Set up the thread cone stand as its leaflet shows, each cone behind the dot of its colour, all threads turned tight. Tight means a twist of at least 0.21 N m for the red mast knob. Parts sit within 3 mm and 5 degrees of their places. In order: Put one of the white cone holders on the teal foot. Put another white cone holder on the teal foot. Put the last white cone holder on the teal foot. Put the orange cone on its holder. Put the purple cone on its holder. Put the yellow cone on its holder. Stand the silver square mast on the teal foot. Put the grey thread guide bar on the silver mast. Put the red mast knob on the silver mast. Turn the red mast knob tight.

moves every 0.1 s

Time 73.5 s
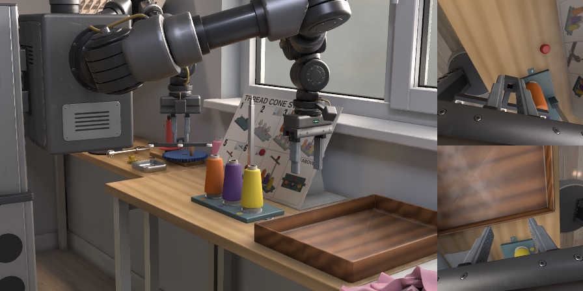C511 R551588591500600500420500440060e546496535 L474587679500600500600500502021e439494723

L518467485500519500500e509474483
L519469483500518500500e509477483
L521470482500519500500e511478480
L522472481500519500500e512480479
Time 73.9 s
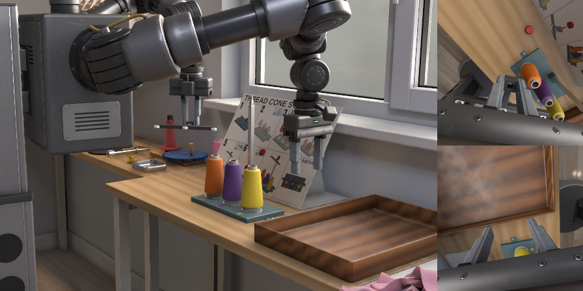C511 R551588591500600500420500440060e546496535 L483574672500600500597500475021e443484715

L523473480500519500500e513481478
L524475480500518500500e513483477
L525475480500518499500e513483475
L525475479500519499500e512483474
